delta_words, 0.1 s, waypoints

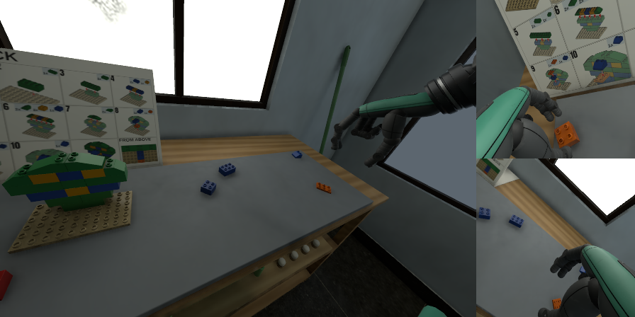R 276 121 299, 0 100 0, -52 0 85, 54, tips 15 12 124, 24 81 126, 7 81 125, -10 40 66, -21 39 59. L -446 280 185, 8 99 9, 77 -1 -64, 46, tips 15 -16 124, 24 -77 126, 6 -77 125, -10 -40 66, -22 -39 59. Base. Head -28 12. Camera 341, 10 52 85, 98 -18 0

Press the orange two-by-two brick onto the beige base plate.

R left 1 away 1 tipaway 0 open 1t500500500i500500499m500500500r500500499l500500499 L down 18 near 1 tipaway 0 close 8t500496500i500506500m500505500r500499499l501500500 B500500500 E503499
